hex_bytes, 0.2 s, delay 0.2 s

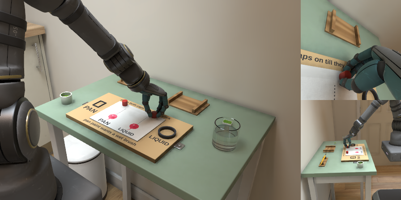R 16 415 690, -1 100 0, 95 1 33, 10, tips 12 27 104, 20 51 105, 5 49 105. Base. Camera 1248, 0 47 88, 100 -1 0

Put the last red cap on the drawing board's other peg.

800800800800800800E7F7FC7A681A80983C80E80184A819800800800
